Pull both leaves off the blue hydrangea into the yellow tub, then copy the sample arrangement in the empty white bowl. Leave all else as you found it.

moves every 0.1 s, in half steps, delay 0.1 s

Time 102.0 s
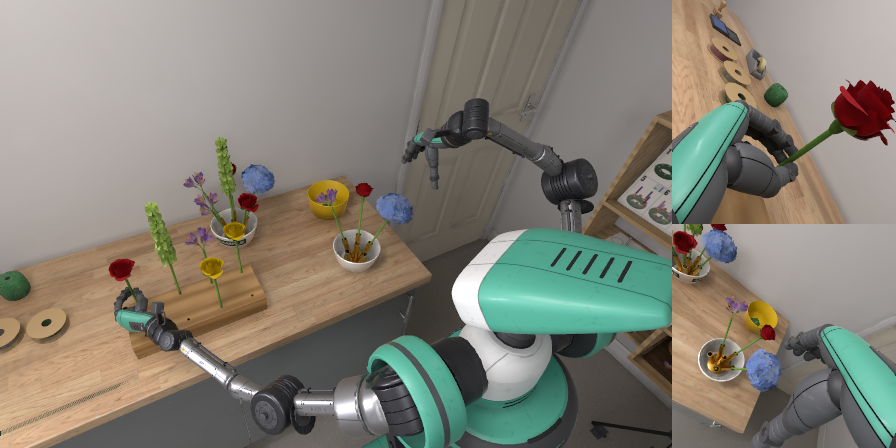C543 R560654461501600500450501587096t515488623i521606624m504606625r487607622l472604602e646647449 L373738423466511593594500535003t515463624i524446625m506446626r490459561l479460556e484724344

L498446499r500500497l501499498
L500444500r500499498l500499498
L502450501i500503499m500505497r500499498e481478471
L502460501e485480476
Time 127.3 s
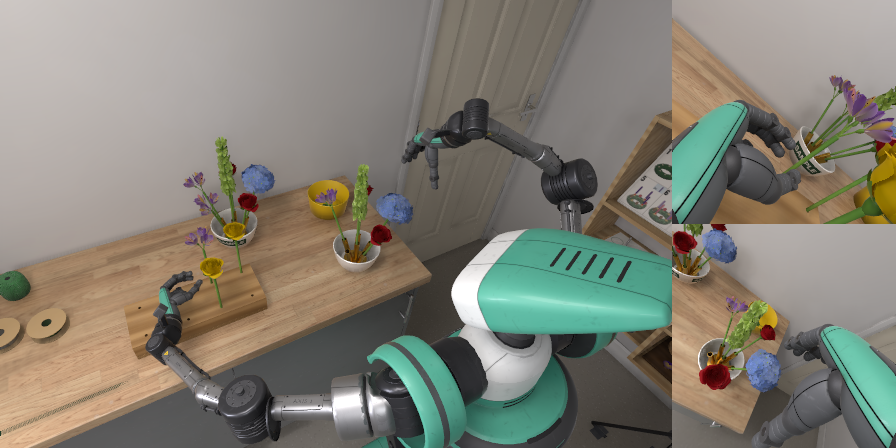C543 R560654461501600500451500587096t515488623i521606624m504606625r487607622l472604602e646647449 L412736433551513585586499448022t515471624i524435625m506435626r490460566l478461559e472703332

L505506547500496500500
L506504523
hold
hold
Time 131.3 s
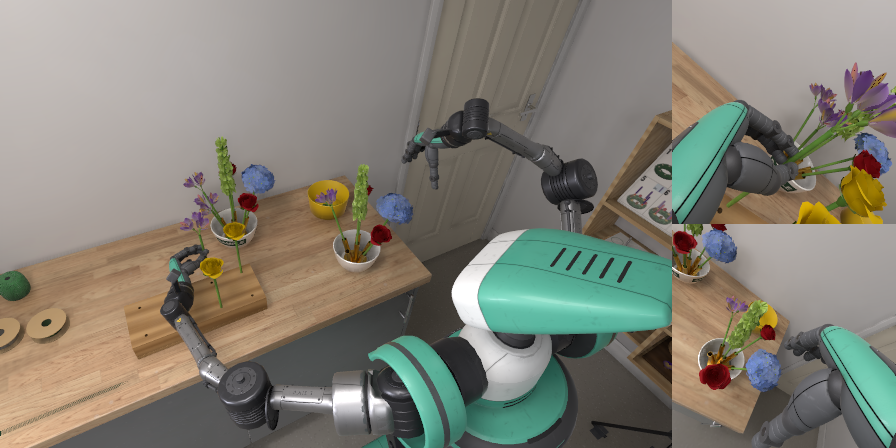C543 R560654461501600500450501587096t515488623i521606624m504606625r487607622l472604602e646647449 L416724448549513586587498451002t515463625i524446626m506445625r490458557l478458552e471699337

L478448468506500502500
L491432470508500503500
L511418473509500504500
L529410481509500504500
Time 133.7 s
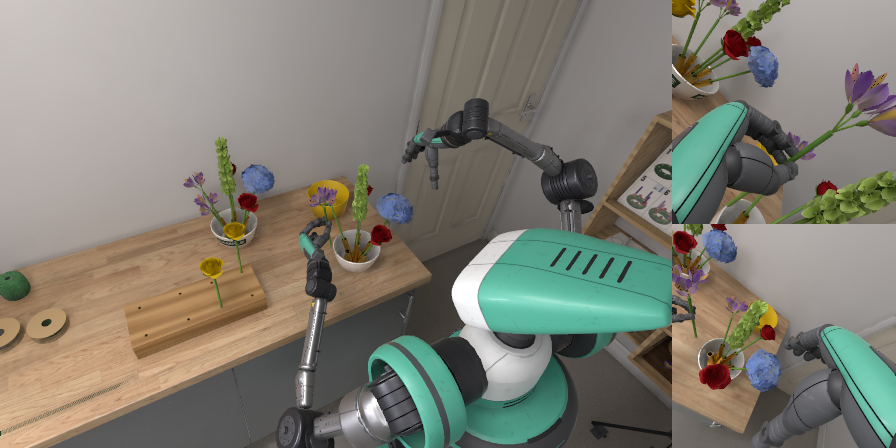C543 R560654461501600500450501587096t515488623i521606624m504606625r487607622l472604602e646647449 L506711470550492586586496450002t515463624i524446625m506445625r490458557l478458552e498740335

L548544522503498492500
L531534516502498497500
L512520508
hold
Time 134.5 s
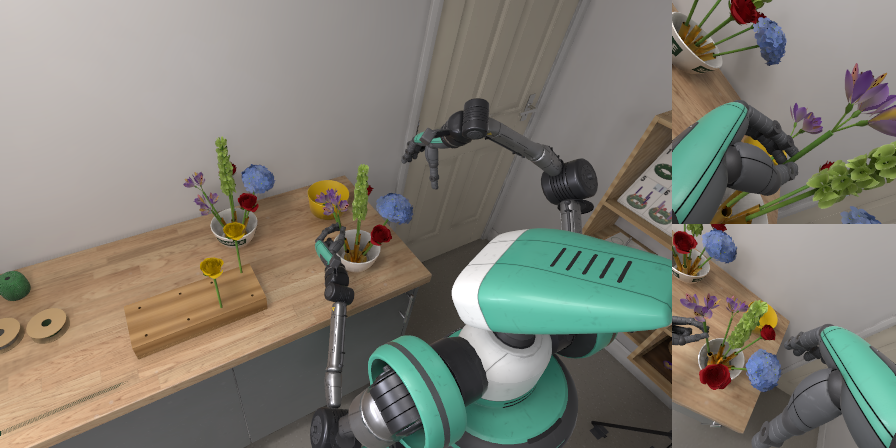C543 R560654461501600500450500587096t515488623i521606624m504606625r487607622l472604602e646647449 L515720475548488587587493452002t515462624i524446625m506445625r490458557l478458552e515749340

L514526507
L512530508
L507522504
hold
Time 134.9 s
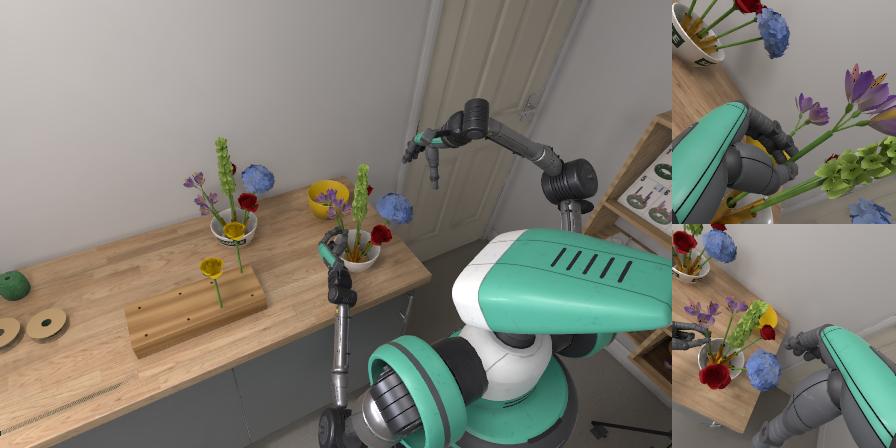C543 R560654461501600500451501587096t515488623i521606624m504606625r487607622l472604602e646647449 L518725476548488587587493452002t515462624i524446625m506445625r490458557l478458552e519750341

hold
hold
L499516502502500497500
L501534503504500493500t500491497m500505498r500499499
L504546505504500493500
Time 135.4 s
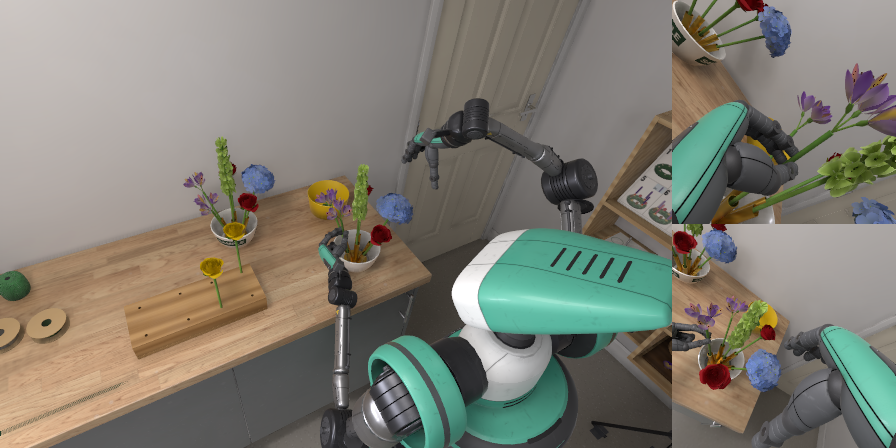C543 R560654461501600500451500587096t515488623i521606624m504606625r487607622l472604602e646647449 L517726476547487587587493451002t515462624i524446625m506445625r490458557l478458552e521751341

L507544507
L509540508501500498500
L509534508t500493498i499503499m500503498
L507520504t500498500i500501500m500501500
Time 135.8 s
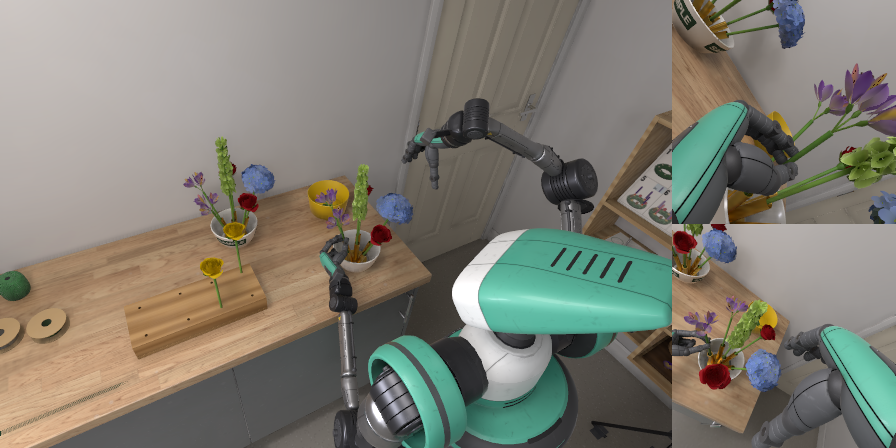C543 R560654461501600500451500587096t515488623i521606624m504606625r487607622l472604602e646647449 L519735478547484587587491451002t514463624i524446625m506446625r490457556l478458552e528753342

L502506501t500501500i500499500m500499500
Lt500501500i500499500m500499500
Lt500502500i500498500m500498500
Lt500502500i500497500m500497500
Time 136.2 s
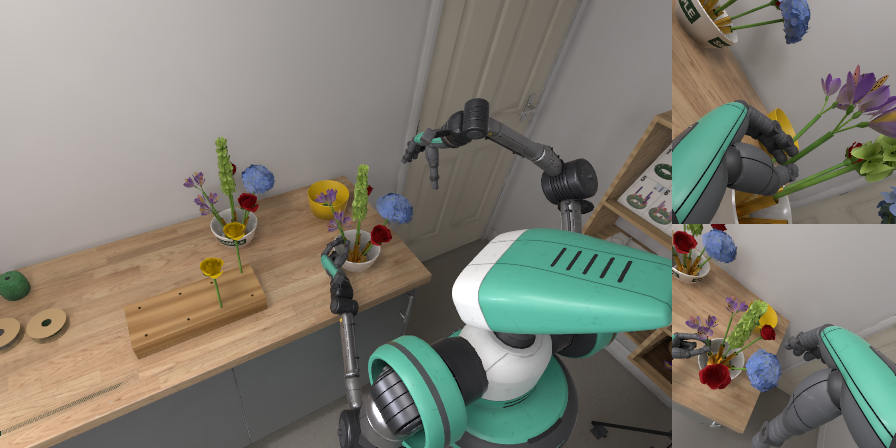C543 R560654461501600500450500587096t515488623i521606624m504606625r487607622l472604602e646647449 L519737478547483587587491451005t514464625i524445626m506444625r490457556l478458552e530753342

Lt500504500i500494500m500495500r500501501l500501501
Lt501503500r500501504l500502503
Lm500497500l500501502
Lr500501507l501501505
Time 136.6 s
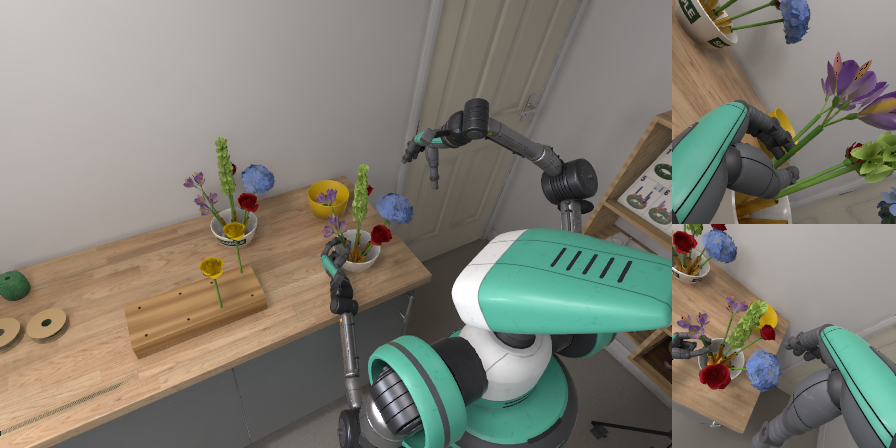C543 R560654461501600500450501587096t515488623i521606624m504606625r487607622l472604602e646647449 L519737478547483587587491451013t514468625i524440626m506440625r490458558l478459553e530753342

L499500497i500499500m500498500
L489504481t500504500i500496500m500496500r500501505l501501504
L477506458r500500502
L467508442l500500502
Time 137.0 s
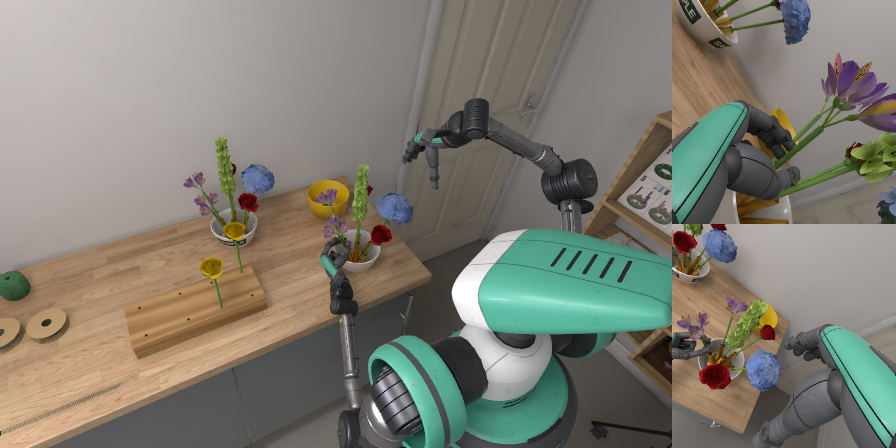C543 R560654461501600500451501587096t515488623i521606624m504606625r487607622l472604602e646647449 L519738477547483587587491451017t515469625i524437626m506437625r490460565l479460558e529753341

L462508434r500500501l500500501
L460506430t500506500i500494500m500494500
L459504427t500511500i500489500m500489500
L460502430t500513500i500487500m500487500
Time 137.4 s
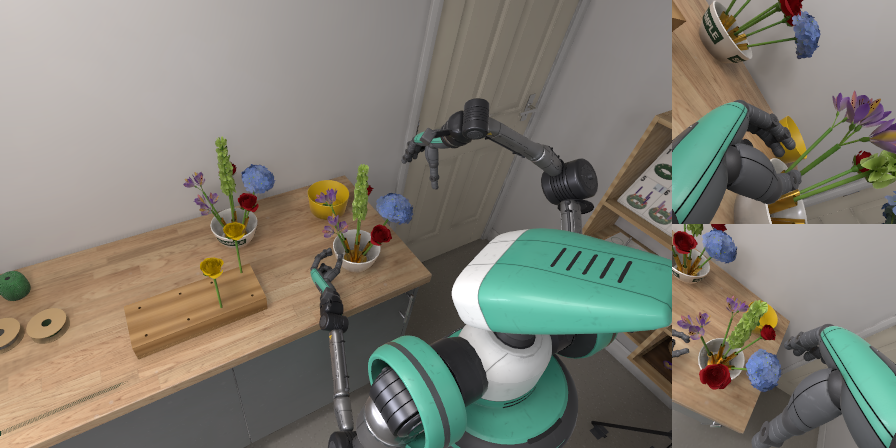C543 R560654461501600500450501587096t515488623i521606624m504606625r487607622l472604602e646647449 L511739464547484587587491451024t515473625i524434626m506434625r490460566l479461559e524753328

L462498434
L469496446502500501500
L477498458
L488498478
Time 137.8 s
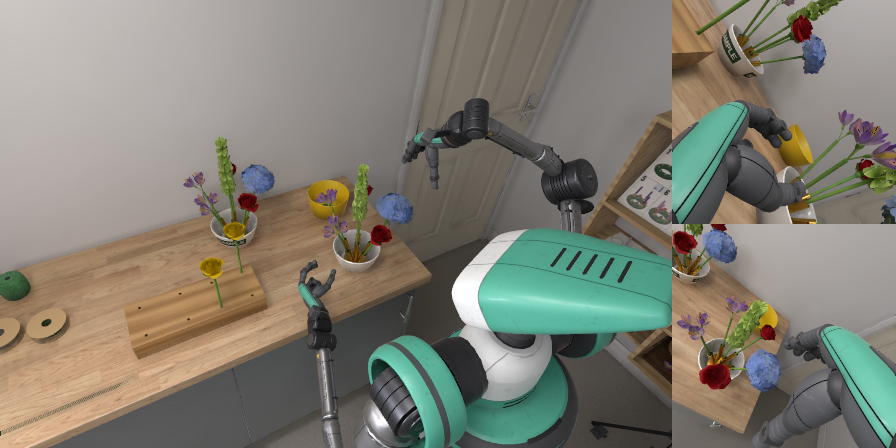C543 R560654461501600500450501587096t515488623i521606624m504606625r487607622l472604602e646647449 L504740450547484587587491451049t515485625i524421626m506421625r490460566l479461559e519749314

hold
hold
hold
hold
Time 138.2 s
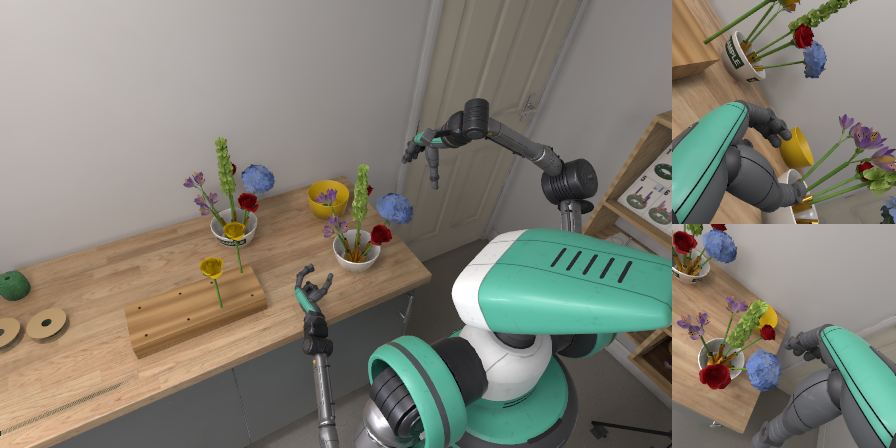C543 R560654461501600500451501587096t515488623i521606624m504606625r487607622l472604602e646647449 L502739447547483587587491451050t515486625i524421626m506421625r490460566l479461559e518748312

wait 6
L501500498
hold
hold
hold
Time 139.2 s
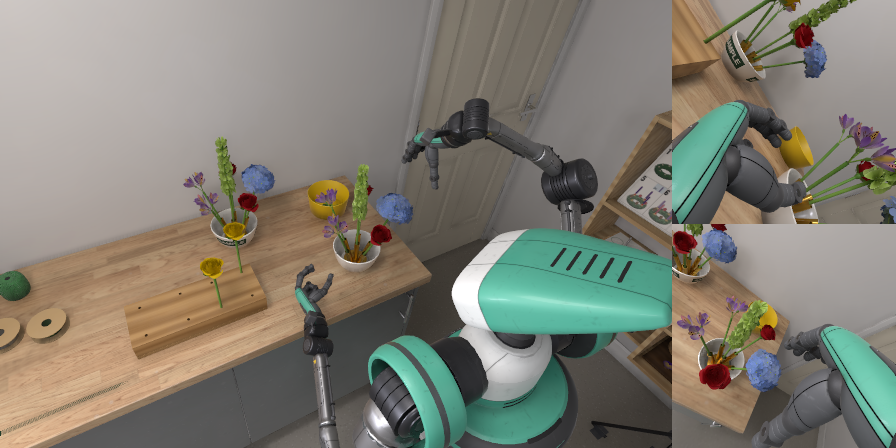C543 R560654461501600500450500587096t515488623i521606624m504606625r487607622l472604602e646647449 L502740447547483587587491451050t515486625i524421626m506421625r490460566l479461559e519748312

hold
hold
hold
L500500500
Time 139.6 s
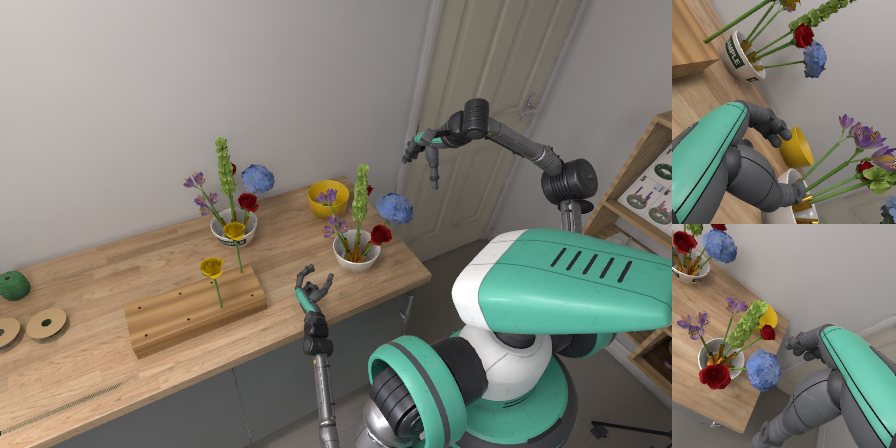C543 R560654461501600500450500587096t515488623i521606624m504606625r487607622l472604602e646647449 L502740447547483587587491451050t515486625i524421626m506421625r490460566l479461559e519748312

hold
hold
hold
hold
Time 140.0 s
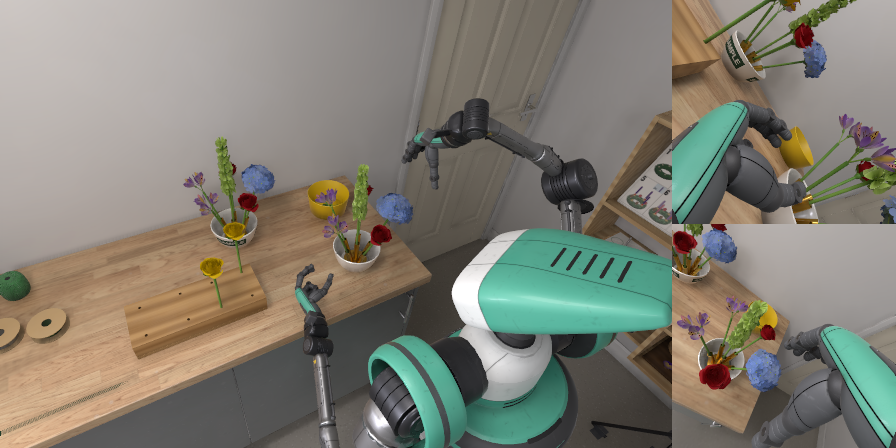C543 R560654461501600500450500587096t515488623i521606624m504606625r487607622l472604602e646647449 L502740447547483587587491451050t515486625i524421626m506421625r490460566l479461559e519748312

done
